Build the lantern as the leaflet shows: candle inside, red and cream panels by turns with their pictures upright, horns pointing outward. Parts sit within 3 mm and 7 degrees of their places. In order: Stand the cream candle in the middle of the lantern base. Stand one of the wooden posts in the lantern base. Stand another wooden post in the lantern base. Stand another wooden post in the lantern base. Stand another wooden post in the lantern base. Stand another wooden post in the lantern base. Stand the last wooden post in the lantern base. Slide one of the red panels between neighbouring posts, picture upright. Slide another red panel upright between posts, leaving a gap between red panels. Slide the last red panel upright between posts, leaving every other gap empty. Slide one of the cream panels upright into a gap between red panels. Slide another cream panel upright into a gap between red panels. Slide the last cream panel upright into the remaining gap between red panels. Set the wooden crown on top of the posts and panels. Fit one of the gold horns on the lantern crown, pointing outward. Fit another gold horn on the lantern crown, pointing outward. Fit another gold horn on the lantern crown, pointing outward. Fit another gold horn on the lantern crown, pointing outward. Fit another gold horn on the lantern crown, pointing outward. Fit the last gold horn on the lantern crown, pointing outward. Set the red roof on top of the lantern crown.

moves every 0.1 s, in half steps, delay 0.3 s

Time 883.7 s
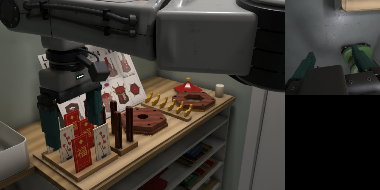C522 R468570375500600500556500583094e536514328

hold
B502499499
B507497497
B514493494
B521490490
R500500502 B527488487
B531486486
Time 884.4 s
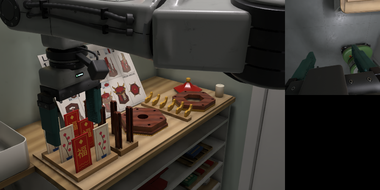C522 R467570381500600500557500582094e534514332

B534484485
B536483483
B536483483
B534483484
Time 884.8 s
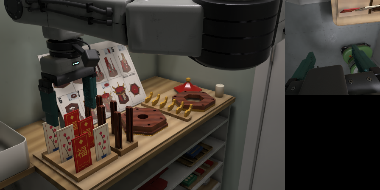C522 R461570402500600500560500580094e525514351

B531485485
B527488487
B522490490
B515493493
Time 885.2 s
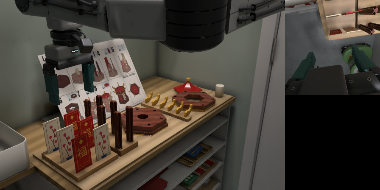C522 R456570427500600500564500577094e517514372

B508496497
hold
hold
hold
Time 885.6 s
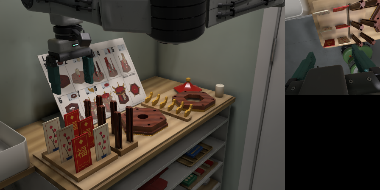C522 R453570438500600500566500575094e514514382

R502500502
R514502512500504500500
R527504526500510500500
R544508543500516500500
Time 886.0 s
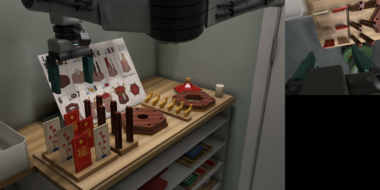C522 R453570438500600500566500575094e514514382

R561512556500520500466
R576516569500524500500e496512509
R586518580500528500500e489512518
R591520585500530498500e483514528
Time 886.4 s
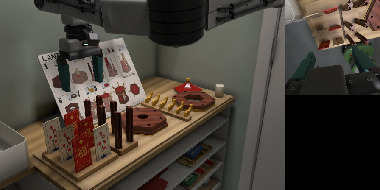C522 R462572447500600500573500568094e514517382

R593520585500530498500e478518537
R593520585500530500500e475520543
R593520585502532500500e473520554
R591520585502532498500e471520562
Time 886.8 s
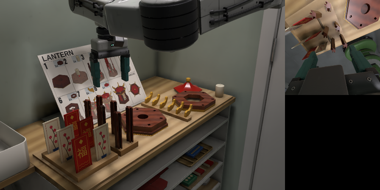C522 R481576465500600499586501551074e511520388

R590520583500530498500e469520573
R593522585500530500500e468522583
R593522585500530500500e470520591
R591522585502530500500
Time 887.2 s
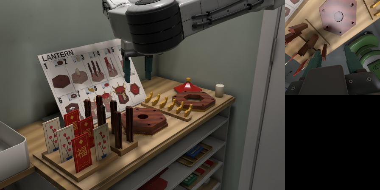C522 R500581483500600500596500529060e504524401

R590522583502530500500
R590522583500530500500
R593522585500530498500e494518621
R591524585500530500500
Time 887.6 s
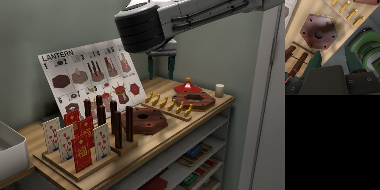C522 R519586502499600500600501507060e498529422

R590524583502530500500
R590526583502530500500
R590526583502530500500e530514621
R592526583500532500500e538510621
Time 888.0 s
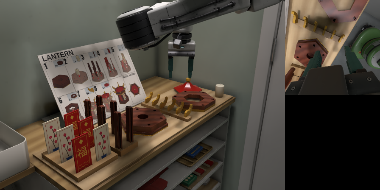C522 R539591521500600500599500484060e498533449

R590528583500530500500e548510615
R589530585502530500500e556512608
R588530583502530500500e563510602
R588532581502530500500e570510595
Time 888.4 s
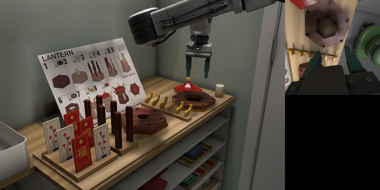C522 R558597539500600499593500462060e506536475

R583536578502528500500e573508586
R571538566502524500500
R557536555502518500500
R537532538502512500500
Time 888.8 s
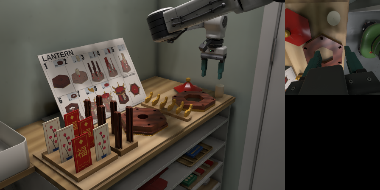C522 R576604557500600500582500443060e520538497

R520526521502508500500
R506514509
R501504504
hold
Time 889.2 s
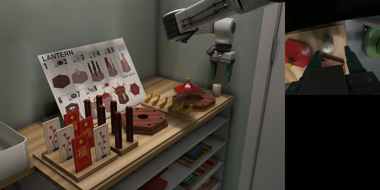C522 R585612566500600500576500434060e530541505

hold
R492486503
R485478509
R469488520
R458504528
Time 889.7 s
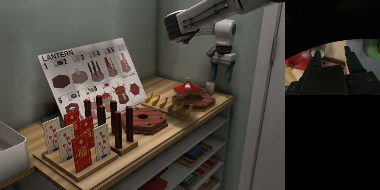C522 R585612566500600500575500434060e530540505

R462512525e498494500
R473514517
R486508511500500500500
hold
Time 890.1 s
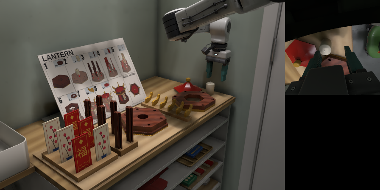C522 R578611571500600500575500434060e529539505

hold
hold
hold
R500512498
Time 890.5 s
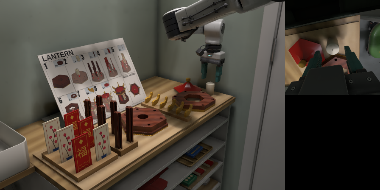C522 R576612572500600500575500434060e530539505

R502524498
R502534500
R500536500500500500460
R500532500500500500460
R500522500500500500460
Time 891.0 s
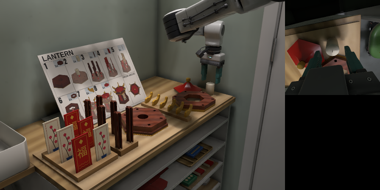C522 R576615572500600500575500434060e531541505

R500512500
R502506500
R502502500
hold
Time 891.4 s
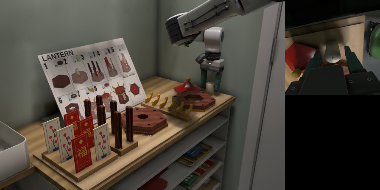C522 R576622572500600500576500435060e532544505

R500500498500500500460
R500500498500500500460
R500500500500500500462
R500496500
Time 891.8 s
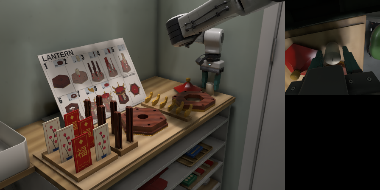C522 R576622572500600500576500434041e532544505

R500484500
R498466498
R493452493e478474500
R483446485500498500500
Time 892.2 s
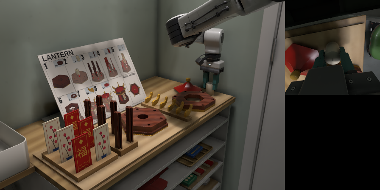C522 R576622572500600500576500434036e532544504

R461446464500496500500
R437448442500494500500
R419458425498492500500e423484423
R410470419498492500500e423482410
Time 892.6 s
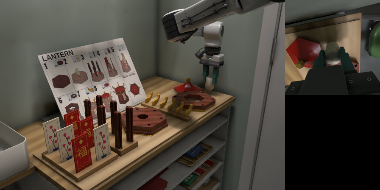C522 R573612570500600501576500435036e525539501

R407478415498492500500e429488399
R405486412498490498500e437492391
R405490412498490500500e445492388
R405496412500490500500e455490386
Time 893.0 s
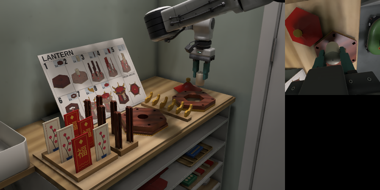C522 R556604554500600501580501439036e509536482

R405500414500492500500e463488385
R405502412498492500500
R405506412498490500500
R405510414500490500500
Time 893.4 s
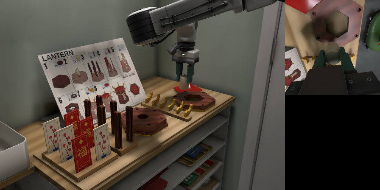C522 R536602534500600501584501445036e499534457

R407514415500492500500e497488395
R412520419498492500500e503488406
R422524429500492500500e508496423
R437528442500494500500
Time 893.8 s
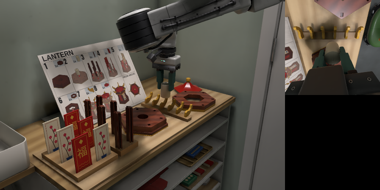C522 R516604515500600501587500451036e497532432

R458528461500496500500
R478526480
R490516492
hold
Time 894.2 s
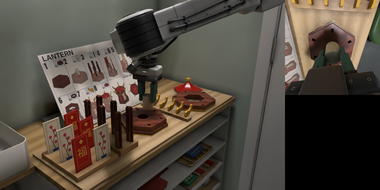C522 R501609500500600500589500455036e500532419

hold
hold
hold
hold
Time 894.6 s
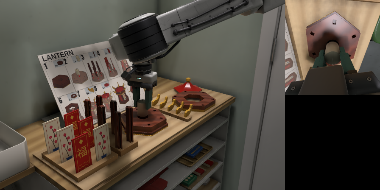C522 R499612499500600500590500456036e500533418

R502498502
hold
hold
R500498500
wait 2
R500504500
R500508500
R502512500
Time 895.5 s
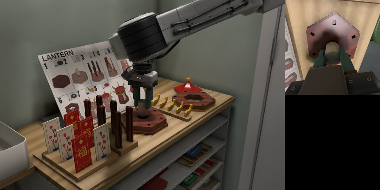C522 R499612499500600500590500456036e500533418

R500514500
R500518500
R500520498
R500520500
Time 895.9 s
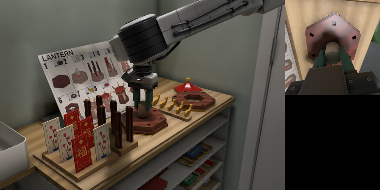C522 R499615499500600500590500456036e501535419

R500516500
R502510500
hold
hold
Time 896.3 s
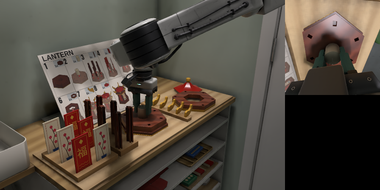C522 R499619499500600500590500456036e502537419

hold
R500500500500498500514
hold
hold
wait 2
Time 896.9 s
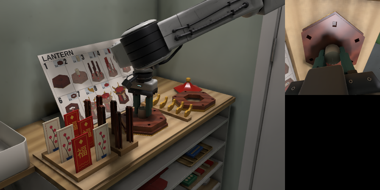C522 R499619499500600500590500456036e502537419

hold
hold
hold
R500482500
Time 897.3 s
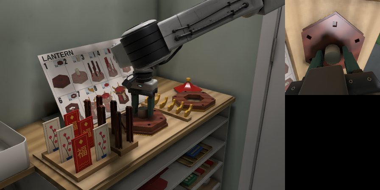C522 R499619499500600500590500457050e502537419

R500464500
R500446498e489466494
R499436494500496500480
R494428479500478500500
R488428457500458500500
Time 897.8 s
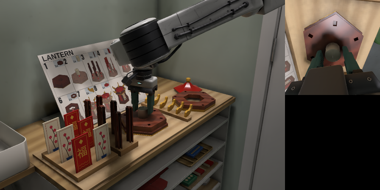C522 R499614499500600500590500456050e501533418

R483436440500442500500
R481450428498430498500e520480429
R478462425498424498500e525486428
R478472423500422500500e533494427
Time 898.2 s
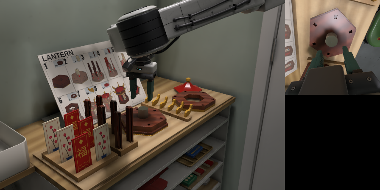C522 R497599492499600501597501477045e502527408

R478482423500424500500
R478488425500426500500
R482494436500436500500
R486502448498448498500
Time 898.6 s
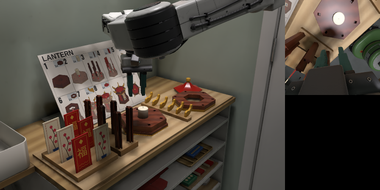C522 R493592476500600500594500533030e509526393

R489508463498462498500
R491510475500476500500
R498508488500488500500
hold
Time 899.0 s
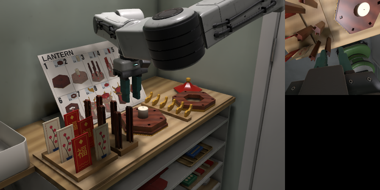C522 R490591463500600500571500570030e516528384

R500500500
hold
hold
hold
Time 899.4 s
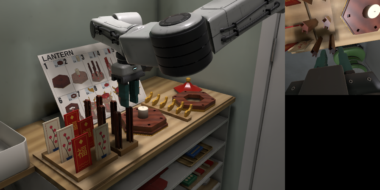C522 R489593461500600500565500576030e517529383

R500518500e500502500
R500536500
R500542500
R502536500500500500470
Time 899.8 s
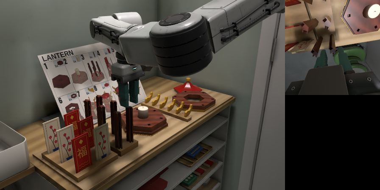C522 R489594460500600500565500576030e517529383

R500522500
R500508500
R500502500
hold
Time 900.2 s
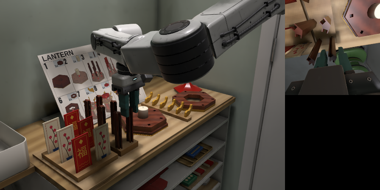C522 R489601461500600500565500576030e518533384

hold
hold
hold
R500498500
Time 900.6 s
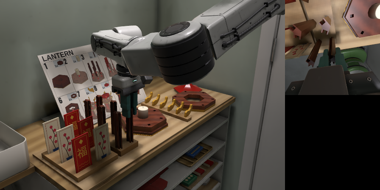C522 R489602461500600500565500576017e518533384

R500484500
R502470500
R502460502
R507456507
R526456520
R546458538e479484520
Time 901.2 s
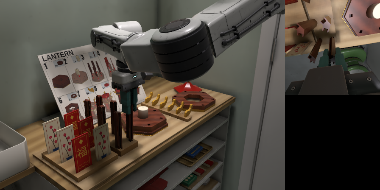C522 R489596461500600500565500576017e518531383

R561468564e467494543
R568478585e457506567
R565490600e453518586
R554498606e452518606
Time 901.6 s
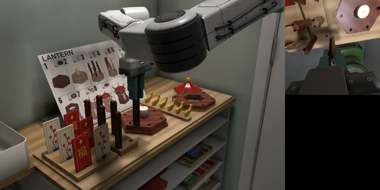C522 R497588469500600500565500576017e513528388

R541506610e458518613
R528510611e466514614
R516514597
R506516578
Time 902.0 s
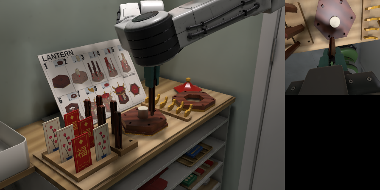C522 R509587492500600499565500576017e502531410

R500518555
R498516535
R497508517
R499502504
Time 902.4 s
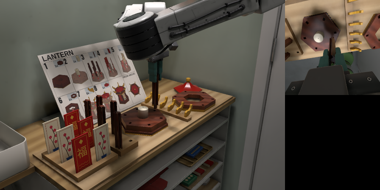C522 R510591509500600499565500576017e499534428

hold
hold
hold
hold
